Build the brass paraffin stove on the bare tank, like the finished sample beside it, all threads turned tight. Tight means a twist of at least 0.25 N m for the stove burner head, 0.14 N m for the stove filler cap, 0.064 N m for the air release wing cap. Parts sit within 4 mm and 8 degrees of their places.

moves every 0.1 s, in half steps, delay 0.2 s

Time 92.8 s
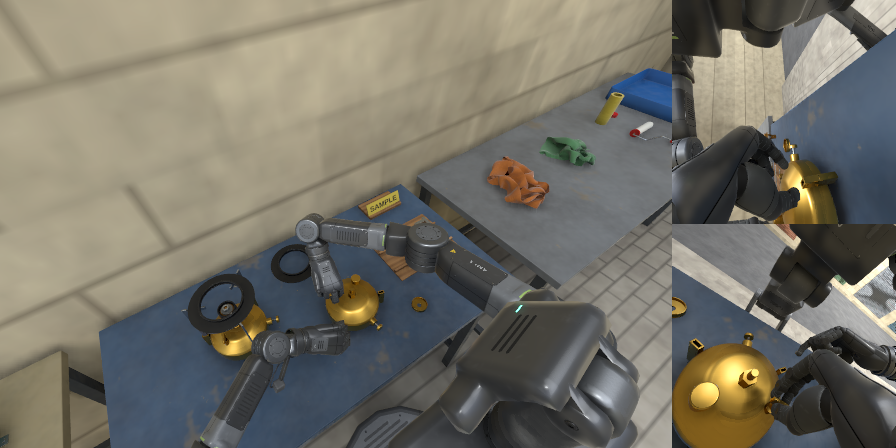C547 R489707368500600500538500407002t515537624i525553626m506554625r490543556l478542551e548653368 L491710340525570566404506529015t515474625i515432625m507457574r490460566l478461560e428678247

R501504498500502500500
R501502498500518500500
R501500498500540500500
R501500498500560500500
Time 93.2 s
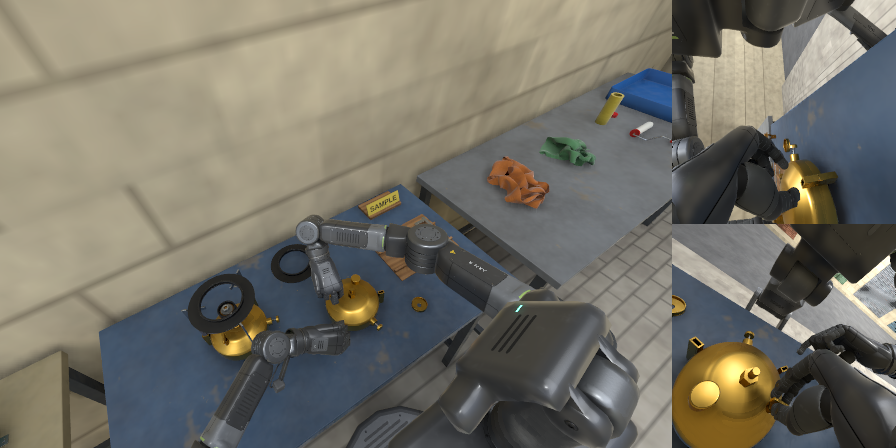C547 R488708368500600500533500406002t516537625i525552626m506554625r490543556l478542551e549654368 L491710340525570567404506529015t515474625i515432625m507457574r490460566l478461560e428678247

R503502500500574500500e572520536
R503500500499580502500
R501500498499582502500
R501500498500582500500e583512527
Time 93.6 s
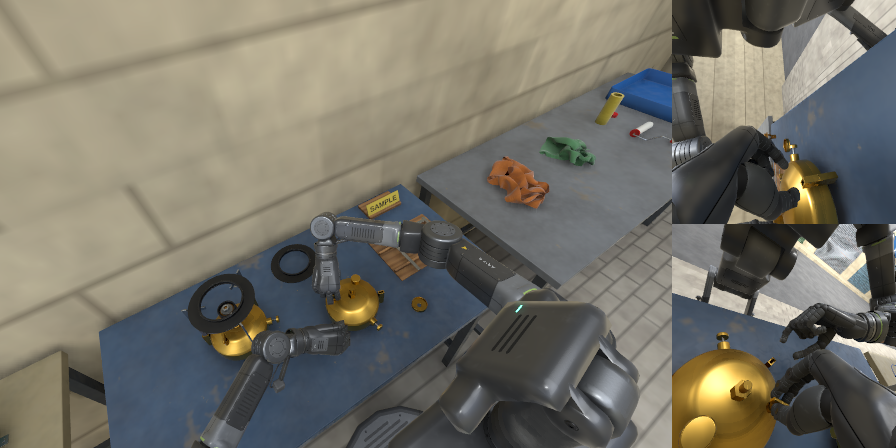C547 R488708368500600500493500400002t515537625i525552625m506554625r490543556l478542551e558657373 L491710340525570567404506529015t515474625i515432625m507457574r490460566l478461560e428678247

R501500498500584500500
R503500500500582500500
R503500500499582502500e572496515
R501502498500582500500t502513496i497493498m500495497
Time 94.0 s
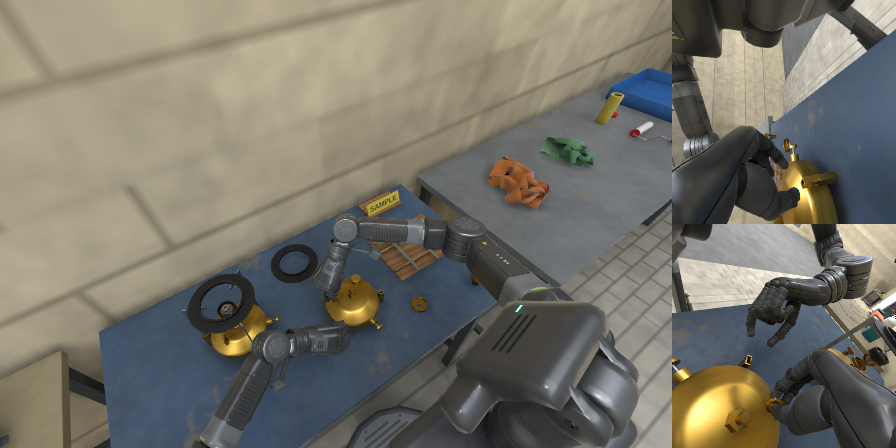C547 R488708368500600500433500426002t515537625i525552625m506554625r490543556l478542551e578660380 L491710340525570566404506529015t515474625i515432625m507457574r490460566l478461560e428678247

R501500498500582500500
R503500497502580501500
R501500498502582501500
R501502498500582500500
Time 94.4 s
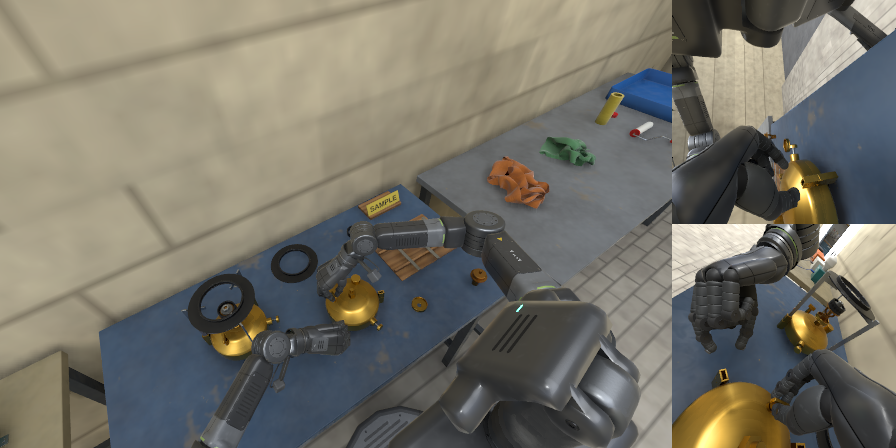C547 R488708368500600500405500468002t514537624i523552626m506555625r490543556l478542551e586658382 L491710340525570567404506529015t515474625i515432625m507457574r490460566l478461560e428678247

R501502498500582500500
R501502498500582500500
R501500498500584500500
R501500498501582498500
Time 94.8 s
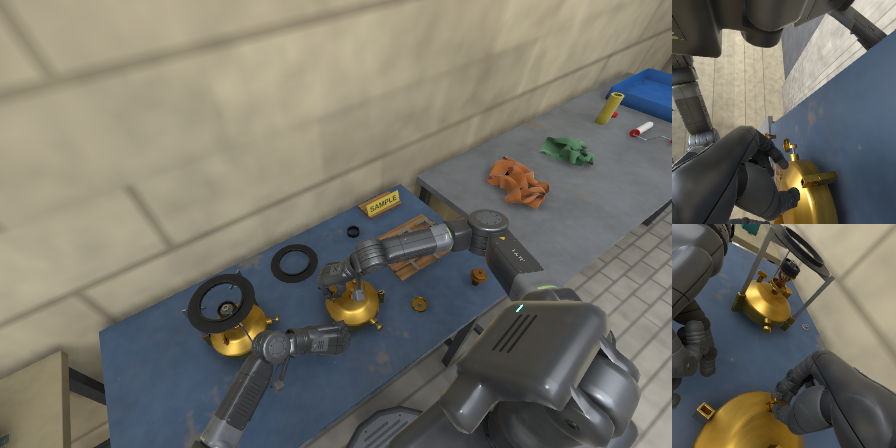C547 R488708368500600500405500532002t514537624i523552626m506555625r490543556l478542551e588659382 L491710340525570566404506529015t515474625i515432625m507457574r490460566l478461560e428678247

R501502498501582498500
R500500500501582498500e435516483
R500500500501582498500
R501500498501570498500
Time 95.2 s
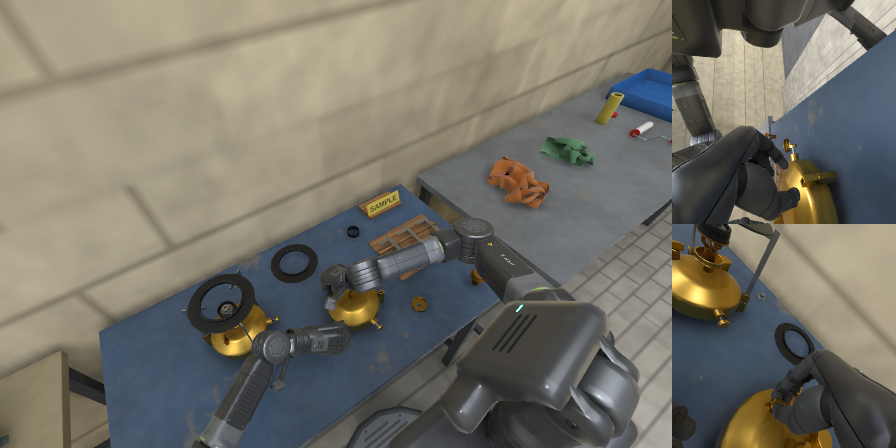C547 R488708368500600499433500574002t514537624i523552626m506555625r490543556l478542551e581662380 L491710340525570566404506529015t515474625i515432625m507457574r490460566l478461560e428678247

R501500498501554498500
R501500498501530498500
R501500498501512498500
hold
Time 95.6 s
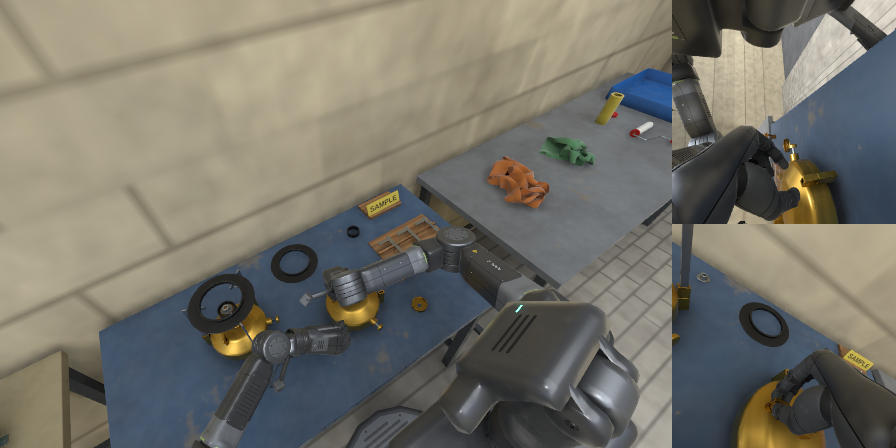C547 R488708369500600500471500596002t514537624i523552626m506555625r490543556l478542551e569665376 L491710340525570566404506529015t515474625i515432625m507457574r490460566l478461560e428678247

hold
R503494497t502506498i500497498m500496498
R504488498t500499500i500499500m500499500
R503482500i500501500m500501500
R502478501500496500500t500499500i499502500m500502500
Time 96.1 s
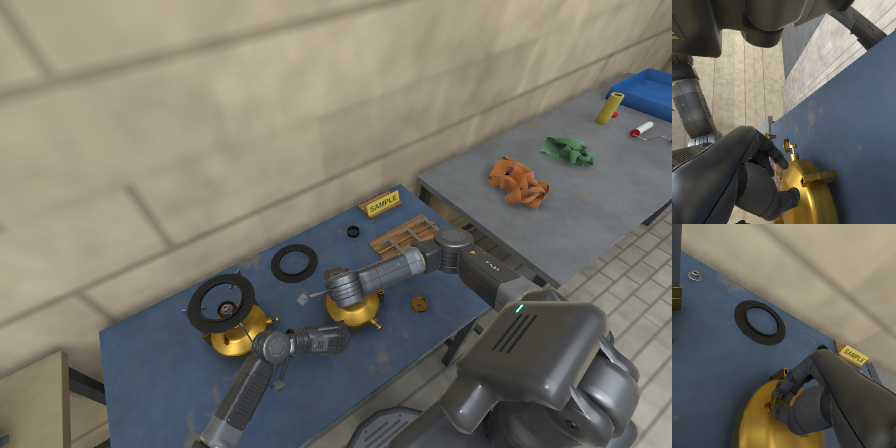C547 R488708368500600500474500596002t514537624i523553626m506555625r490543556l478542551e568666375 L491710340525570567404506529015t515474625i515432625m507457574r490460566l478461560e428678247

R503486500500476500500t500499500i500503500m500503500e521482513
R503494500500448500500t500497500i500505500m500504500r500500501l500500501e545480521
R503498500500422500500t500492500i500512500m500508500r500497503l501498504
R500498500499404502500t501494500r500498506l500499503
